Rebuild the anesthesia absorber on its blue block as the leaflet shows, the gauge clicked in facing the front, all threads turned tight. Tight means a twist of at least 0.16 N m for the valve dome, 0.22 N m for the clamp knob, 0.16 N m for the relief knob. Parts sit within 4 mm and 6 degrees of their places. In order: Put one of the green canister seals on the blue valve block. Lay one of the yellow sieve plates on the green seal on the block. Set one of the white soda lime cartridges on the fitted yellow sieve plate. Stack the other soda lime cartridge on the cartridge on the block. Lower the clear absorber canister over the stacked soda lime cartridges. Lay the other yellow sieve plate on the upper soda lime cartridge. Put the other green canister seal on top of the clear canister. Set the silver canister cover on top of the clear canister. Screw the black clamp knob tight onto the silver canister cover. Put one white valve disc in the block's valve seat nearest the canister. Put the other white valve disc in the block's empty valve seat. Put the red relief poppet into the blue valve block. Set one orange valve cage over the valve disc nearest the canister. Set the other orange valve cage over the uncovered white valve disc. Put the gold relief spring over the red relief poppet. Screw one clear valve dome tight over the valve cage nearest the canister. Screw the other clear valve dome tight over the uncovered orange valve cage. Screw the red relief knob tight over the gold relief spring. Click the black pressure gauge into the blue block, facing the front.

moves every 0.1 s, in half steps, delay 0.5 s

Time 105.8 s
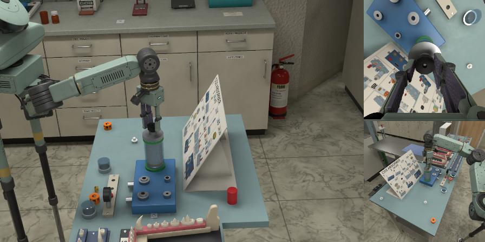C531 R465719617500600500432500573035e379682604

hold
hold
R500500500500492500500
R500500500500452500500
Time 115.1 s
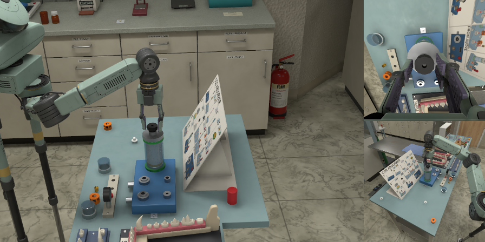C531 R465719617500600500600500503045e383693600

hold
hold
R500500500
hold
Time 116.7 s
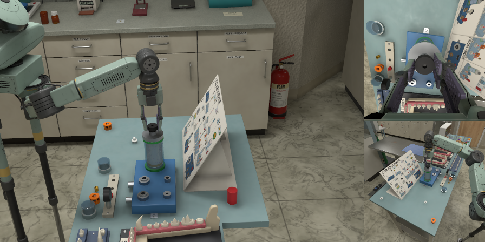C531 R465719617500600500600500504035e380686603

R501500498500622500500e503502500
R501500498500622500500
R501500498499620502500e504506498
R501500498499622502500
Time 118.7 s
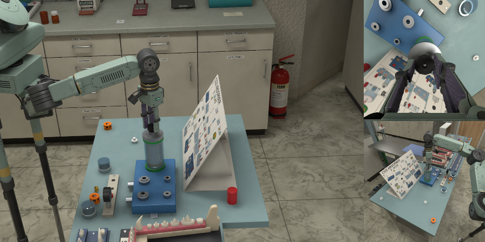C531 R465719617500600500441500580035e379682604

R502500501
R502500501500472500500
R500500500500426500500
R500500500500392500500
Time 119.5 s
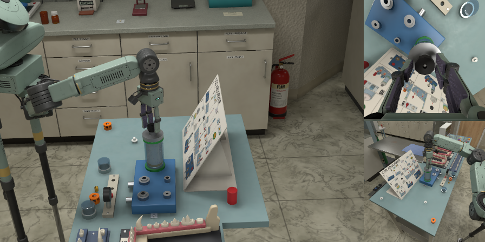C531 R465719617500600500431500572044e379683604

R499500502500382500500
R500500500500380500500e507512498
R500500500500378500500e502498501
R500500500500380500500
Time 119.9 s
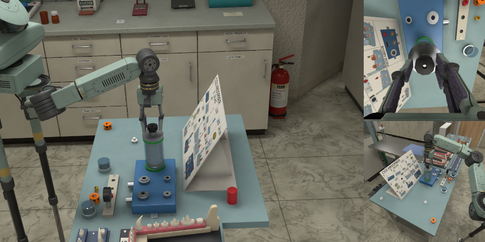C531 R465719617500600500400500496044e381688602

R500500500500378500500e500500500
R500500500500378500500e497496500
R500500500500380500500
R500500500500380500500e497500500
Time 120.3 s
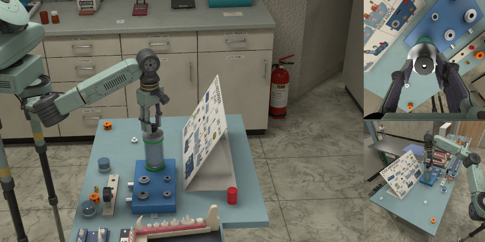C531 R465719617500600500438500422044e383693601

R500500500500378500500
R500498500500382500500e500502500
R500500500500378500500e494494501
R500502500500380500500
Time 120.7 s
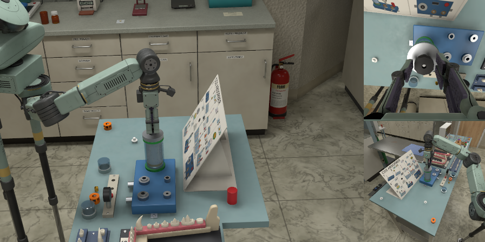C531 R465719617500600500519500402044e383692601

R500500500500380500500e498502499
R500500500502382501500e497496500
R500500500500378500500
R500500500500378500500e500502500
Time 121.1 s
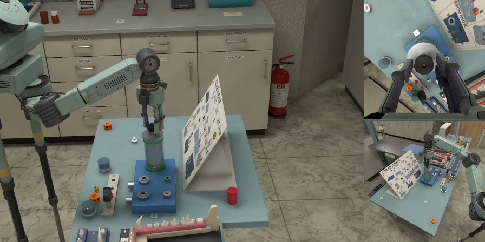C531 R465719617500600500588500452044e384693601

R500502500500376500500e499498502
R500498500500406500486
R500498500500452500500
hold
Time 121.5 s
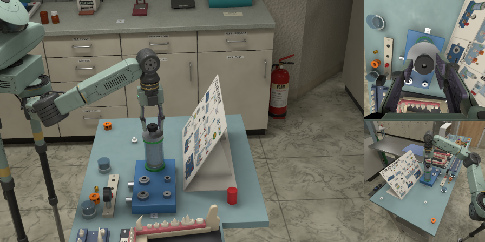C531 R465719617500600500594500534044e383692601

hold
hold
hold
R500500500500500500493
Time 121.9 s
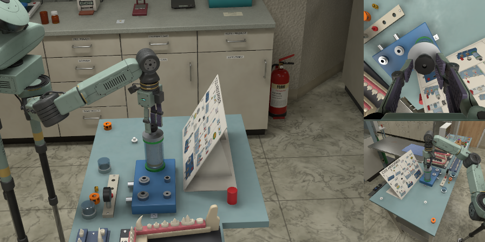C531 R465719617500600500545500589043e383693601

hold
R500500500500526500500
R500500500500572500500
R500500500500606500500
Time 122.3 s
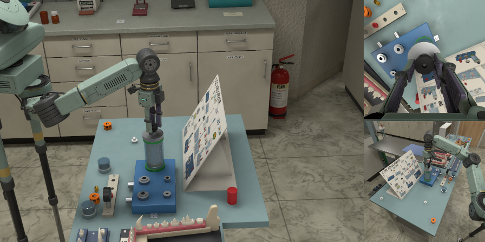C531 R465719617500600500543500590036e383693601

R500500500500618500500
R500502500500618500500e487470508
R500502500500620500500
R500502500500618500500
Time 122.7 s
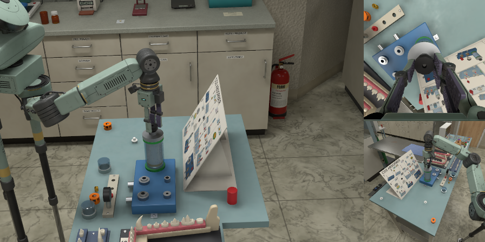C531 R465719617500600500554500584036e383693601

R500502500500620500500
R501502498500620500500e496492505
R501502498499620502500
R501502498499620502500e504506498
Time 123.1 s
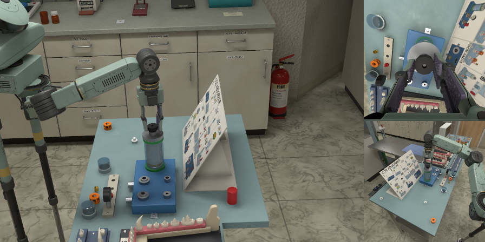C531 R465719617500600500597500525036e381688602

R501500498500622500500
R501500498500622500500e502506497
R501500498498620499500
R501500498498618499500e502506497
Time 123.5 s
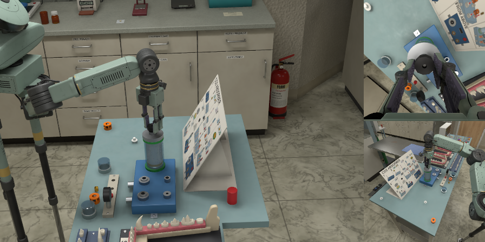C531 R465719617500600500577500436036e379683604

R501500498499620502500
R500500497499618502500e502502501
R498500499498618499500e498502499
R498500499498622499500e500504497
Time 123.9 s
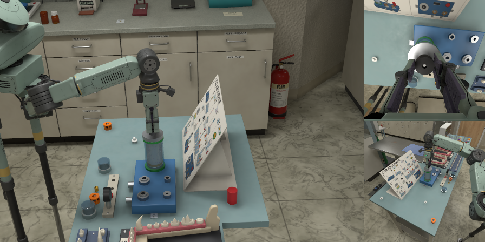C531 R465719617500600501501501400035e379683604

R498500499499620502500e500500500
R500500500499618502500e500494503
R500500500500618500500e500500500
R500500500500596500500
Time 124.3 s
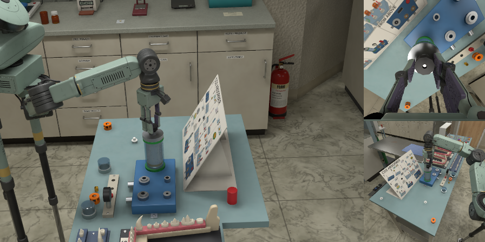C531 R465720617500600501425500434035e379683604

R500500500500548500500
hold
hold
R502500501500528500500
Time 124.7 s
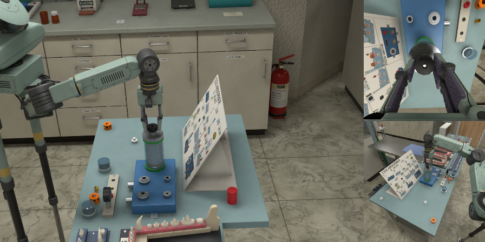C531 R465720617500600500401500513035e379683604

R502500501500556500500
R502500501500568500500
R502500501500566500500
R503500502500544500500
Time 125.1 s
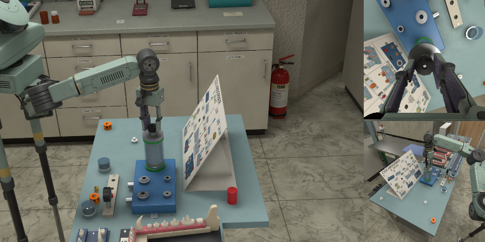C531 R465720617500600500410500543035e379683604

R503500502
hold
hold
R502500501500500500500
